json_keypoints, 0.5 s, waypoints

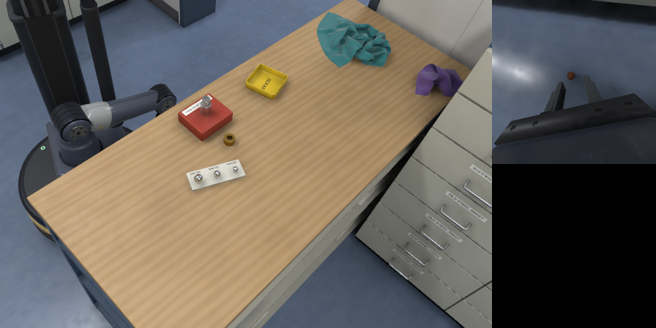R 39 513 60, 32 44 -84, 80 -60 0, 38. Camera 1183 64 1883, -50 30 -81, 39 92 10
{"arm": {"points": [0.4, 460.5, 160.3, 16.1, 530.2, 59.7, 62.2, 495.8, 59.5]}}

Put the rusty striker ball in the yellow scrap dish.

{"arm": {"points": [6.1, 480.0, 133.6, 23.4, 548.4, 32.9, 66.3, 516.4, 32.7]}}
